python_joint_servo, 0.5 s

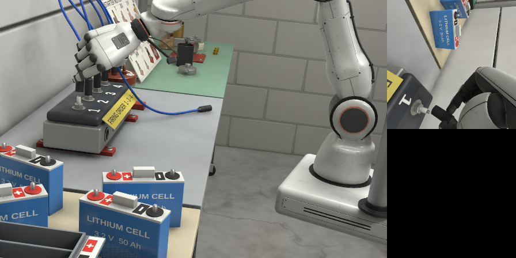R joints -14 15 98 -112 -29 44, 758 244 216, 79 -7 -61, 0 99 -10, 7, tips 24 47 176, 22 86 177, 9 64 88, -14 61 79, -31 60 72. Torso joints 530. Base. Camera -115 1384 592, 39 -86 -34, -89 -44 9
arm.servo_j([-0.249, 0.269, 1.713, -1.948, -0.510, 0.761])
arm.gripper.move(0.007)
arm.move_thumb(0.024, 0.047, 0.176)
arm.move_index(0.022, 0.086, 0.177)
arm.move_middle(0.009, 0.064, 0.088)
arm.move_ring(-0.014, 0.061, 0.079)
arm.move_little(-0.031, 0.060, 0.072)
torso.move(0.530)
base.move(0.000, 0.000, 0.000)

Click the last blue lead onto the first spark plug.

arm.servo_j([-0.306, 0.273, 1.711, -2.251, -0.393, 0.888])
arm.gripper.move(0.000)
arm.move_thumb(0.024, 0.066, 0.171)
arm.move_index(0.025, 0.068, 0.171)
arm.move_middle(0.009, 0.064, 0.089)
arm.move_ring(-0.015, 0.062, 0.078)
arm.move_little(-0.030, 0.059, 0.073)
